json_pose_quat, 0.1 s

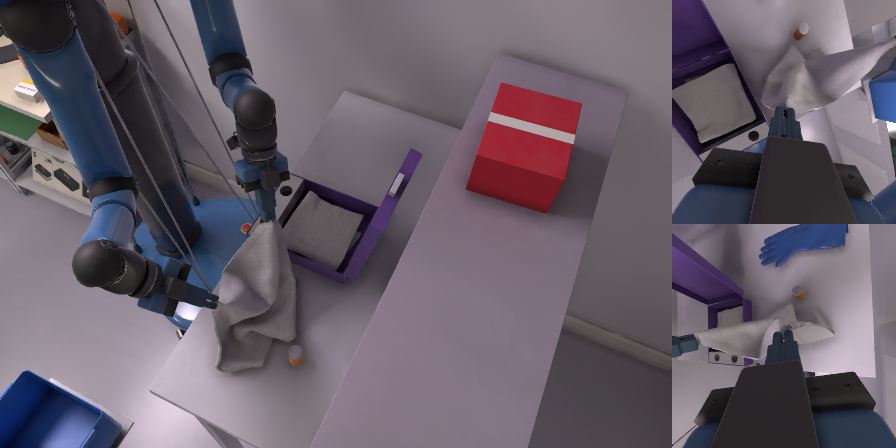R 468 -420 232, 54 33 -77, 13 -94 -31, 4. L 471 -202 232, 22 -37 -91, -55 -81 20, 3. Base. Camera 883 -717 1195, -24 48 -84, 90 44 -1
{"right": {"position": [0.468, -0.420, 0.232], "rotation": [0.172, -0.941, -0.017, -0.290], "gripper": 0.004}, "left": {"position": [0.471, -0.202, 0.232], "rotation": [0.149, 0.938, -0.268, 0.159], "gripper": 0.003}, "base": [0.000, 0.000, 0.000]}

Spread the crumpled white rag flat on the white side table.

{"right": {"position": [0.476, -0.440, 0.282], "rotation": [0.152, -0.926, -0.019, -0.344], "gripper": 0.000}, "left": {"position": [0.479, -0.192, 0.282], "rotation": [0.174, 0.931, -0.265, 0.182], "gripper": 0.001}}
